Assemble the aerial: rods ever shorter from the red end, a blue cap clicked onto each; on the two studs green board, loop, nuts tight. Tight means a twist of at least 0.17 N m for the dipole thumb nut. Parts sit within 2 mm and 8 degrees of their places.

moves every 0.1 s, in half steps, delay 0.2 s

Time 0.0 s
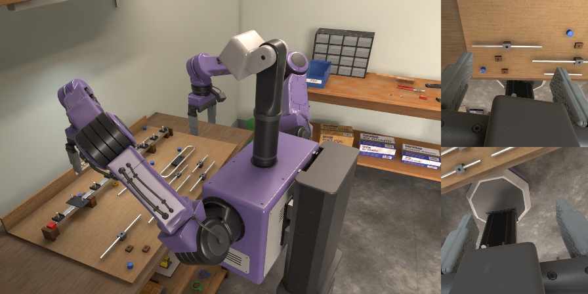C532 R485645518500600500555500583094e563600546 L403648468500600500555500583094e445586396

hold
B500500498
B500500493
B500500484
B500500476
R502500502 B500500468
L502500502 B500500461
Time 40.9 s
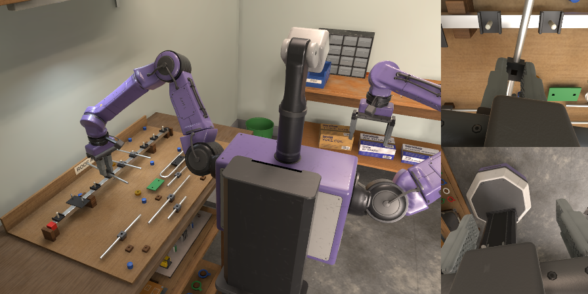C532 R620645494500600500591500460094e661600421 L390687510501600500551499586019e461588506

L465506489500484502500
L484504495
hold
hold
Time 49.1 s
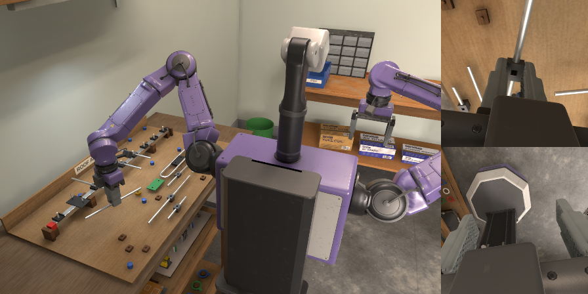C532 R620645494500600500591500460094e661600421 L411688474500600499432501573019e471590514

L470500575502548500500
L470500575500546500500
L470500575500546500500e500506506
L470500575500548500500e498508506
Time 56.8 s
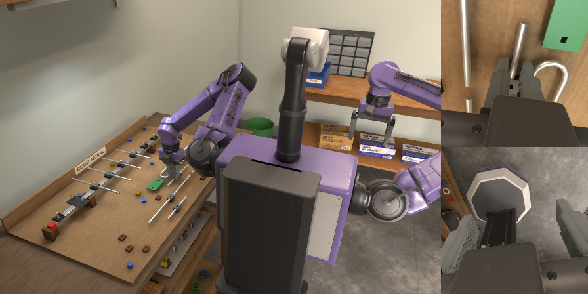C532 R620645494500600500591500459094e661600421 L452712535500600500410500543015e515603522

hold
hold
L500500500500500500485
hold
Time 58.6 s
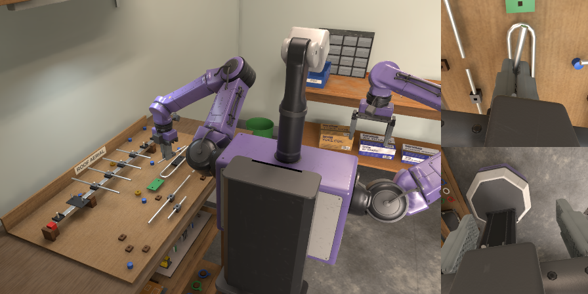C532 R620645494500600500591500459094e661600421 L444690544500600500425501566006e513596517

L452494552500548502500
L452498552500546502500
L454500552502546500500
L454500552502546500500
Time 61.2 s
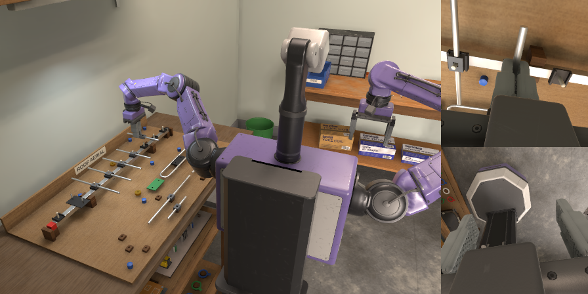C532 R620645494500600500591500459094e661600421 L408690584500600500540500592006e468613530

L500540500
L500540500
L500536500
L500528498
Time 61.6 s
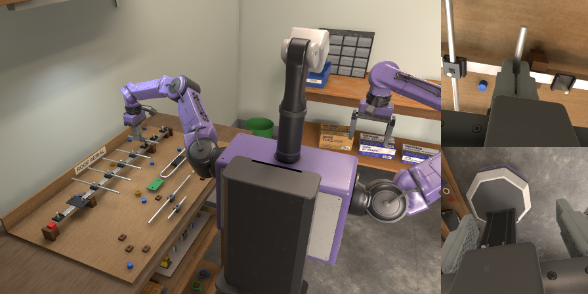C532 R620645494500600500591500459094e661600421 L408695584499600500541500591006e469617532

L500520498
hold
hold
hold
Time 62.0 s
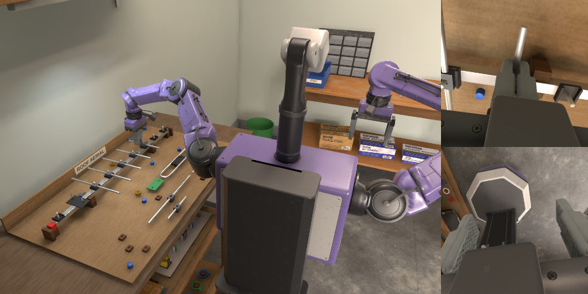C532 R620645494500600500591500460094e661600421 L408700584499600500541500591006e469619532

L500500500
hold
hold
L500500500500500502510
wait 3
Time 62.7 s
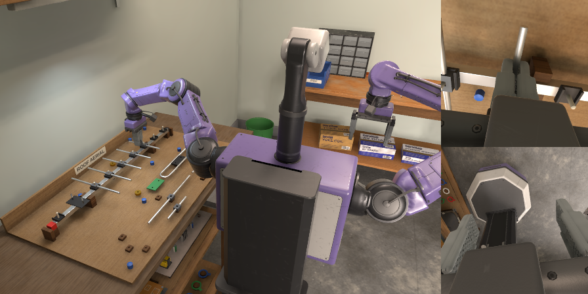C532 R620645494500600500591500459094e661600421 L408700584499600500540500591016e469619533

L502490498500502500500
L506474498500504500500
L521456492500512500500
L543444487500526500500
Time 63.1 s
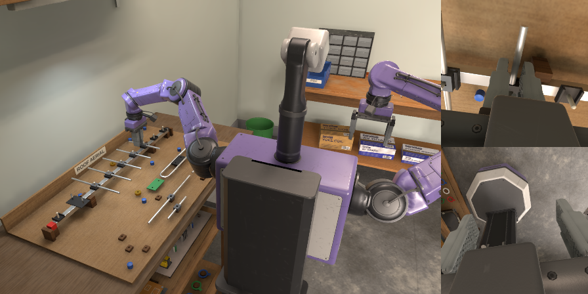C532 R620645494500600500591500460094e661600421 L408699584499600500541501591016e469618532

L560448477498538498518
L572458474498546498500
L574474472498548500500e569450482
L576486474500550500500e569456482
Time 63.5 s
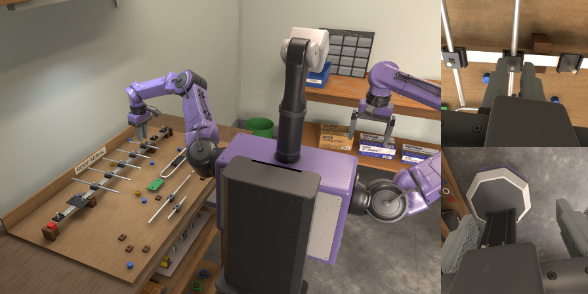C532 R620645494500600500591500459094e661600421 L416691581499600500557501582034e477608530

L576494472500550500500e567462481
L578496472500550498500e558462477
L578498472498548498500
L576500472498548498500
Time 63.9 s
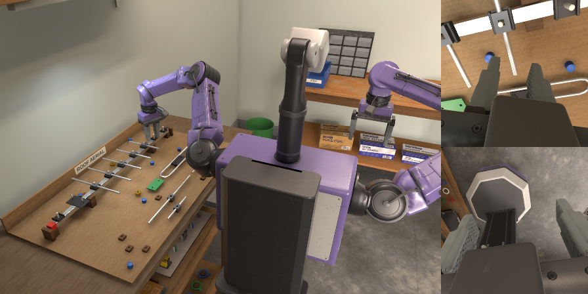C532 R620645494500600500591500459094e661600421 L429689577499600501578501562034e489601526

L574500474498548500500
L576500472500548500500
L576498474500548500500e550472468
L576500472500548498500e548474468
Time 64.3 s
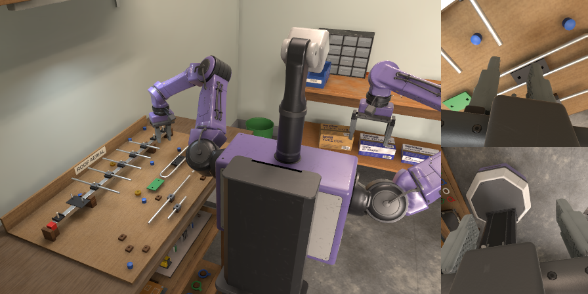C532 R620645494500600500591500459094e661600421 L442689572499600500593501538034e497595521

L576500472498548498500
L576502472498550498500
L576502472498550500500
L576504472500548500500
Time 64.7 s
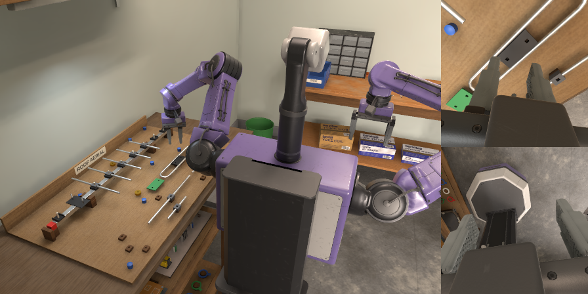C532 R620645494500600500591500459094e661600421 L455689567499600500599500510034e505591516

L576510472500548500500e537486465
L576518474500548498500e535490467
L572532474498546498500
L566548477498542498500
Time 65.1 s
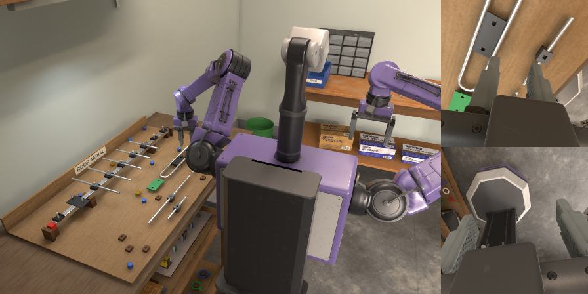C532 R620645494500600500591500460094e661600421 L468690562499600501598501481034e512588509

L551556482498534500500
L531554487500522500500
L516538495
L506522498
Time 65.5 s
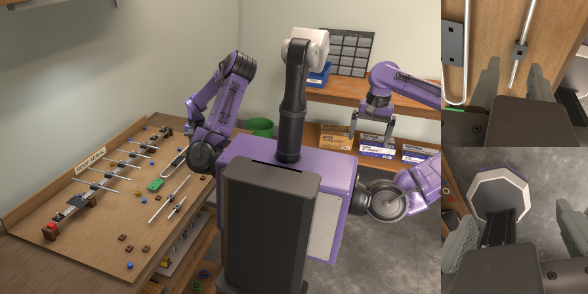C532 R620645494500600500591500460094e661600421 L477699559499600500592501461034e515589508

hold
hold
hold
L498510500
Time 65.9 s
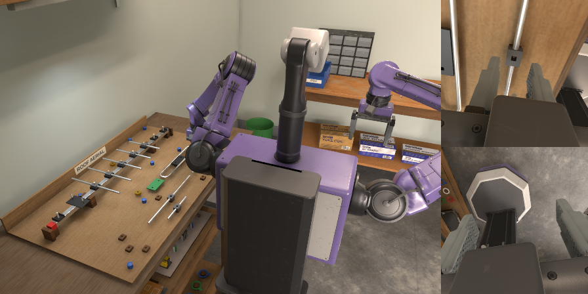C532 R620645494500600500591500460094e661600421 L478701559500600500592500460034e514589509

L498522500500502500500
L498536500
L500542500
L500538500e496518522
L500526500e497514516
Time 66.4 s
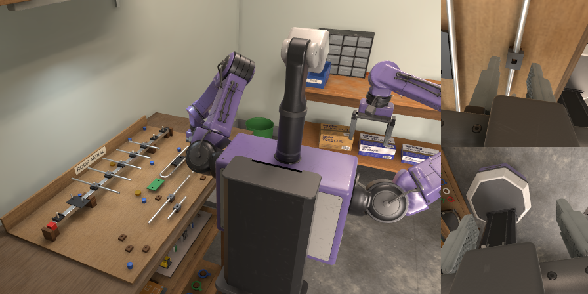C532 R620645494500600500591500460094e661600421 L477705559500600500591500459034e513591512

Le499508510
L500504500
hold
hold
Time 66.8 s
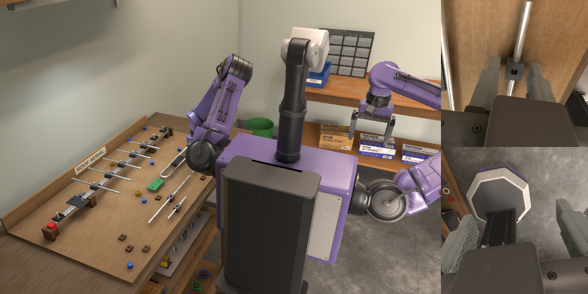C532 R620645494500600500591500459094e661600421 L477710559500600500591500459034e513593515

L500500500500500500466
hold
hold
hold
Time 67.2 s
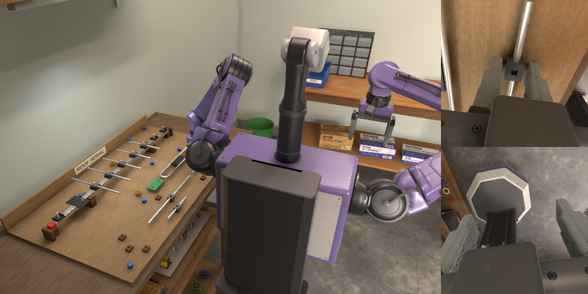C532 R620645494500600500591500459094e661600421 L477710559500600500591500459019e513593515

L500498500
L500490500
L500474500
L494446502500496498500
L489418507500490498500e511474463
L471408518500478500500
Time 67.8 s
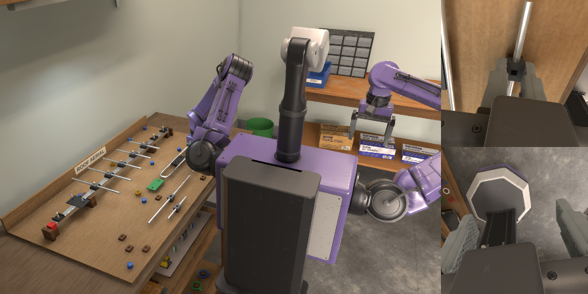C532 R620645494500600500591500459094e661600421 L477707559500600500591500459019e513591513

L458412529500466500500
L447432538498458500500
L443452543500454500500
L441472543500452500500
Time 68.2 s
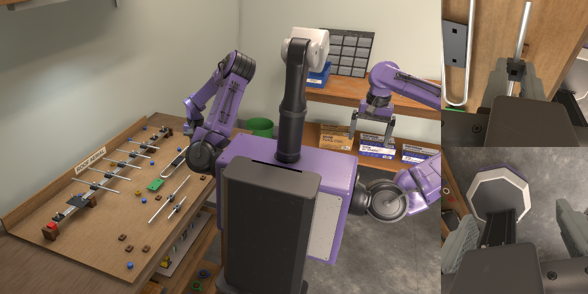C532 R620645493500600500591500460094e661600421 L473693562500600500596500472019e513588509

L441484543500452500500
L441492543500452500500e471526540
L441496543500454502500
L441498543500452502500
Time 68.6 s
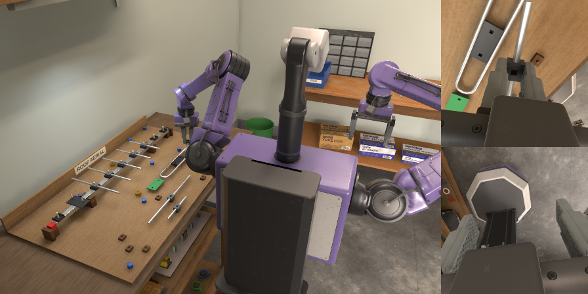C532 R620645494500600500591500460094e661600421 L463688570501600500600499499019e507590514

L441500543500452502500
L441500543500452500500
L441500541502454500500
L441500541502454500500
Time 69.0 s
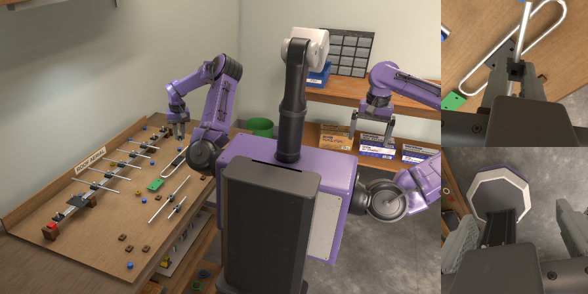C532 R620645494500600500591500460094e661600421 L453687577500600499596500527019e502596521

L443500541502452500500e458536531
L443500541500452500500
L443500543500452500500
L443500543500454502500
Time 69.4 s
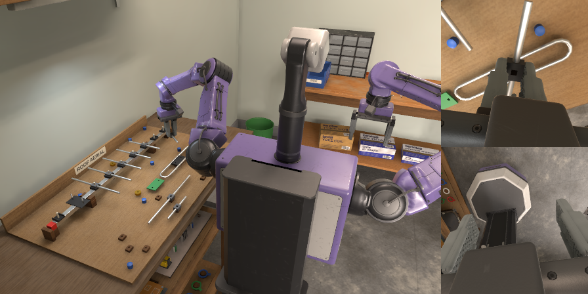C532 R620645494500600500591500460094e661600421 L443687584501600500585500552019e494601527

L441502543500452502500
L441502543500452502500
L441502543502452500500
L445502541502456500500
